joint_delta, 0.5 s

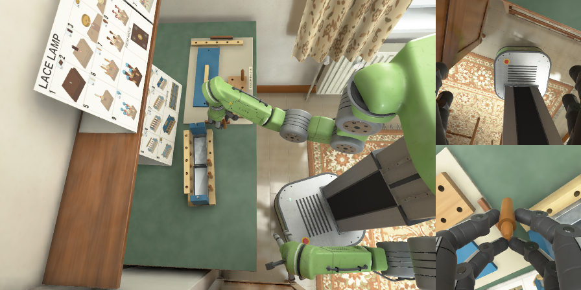R joints 36 -8 69 54 118 151 41, 453 -456 137, 0 -1 -100, 76 65 0, 13, tips 18 -15 147, 18 14 148, -18 7 146, -18 -7 146. L joints -16 -56 96 79 104 165 -150, 374 119 176, 0 0 -100, 0 -100 0, 126, tips 18 74 147, 18 -74 147, -18 -74 147, -18 74 147. Torso joints 748. Base. Camera 513 39 1213, -2 -34 -94, -96 27 -8

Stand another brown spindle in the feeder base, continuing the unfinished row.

R376620329549503498990487t500503499i500497498m500499500r500501500 L500495505500500501499500 T499 B500500500
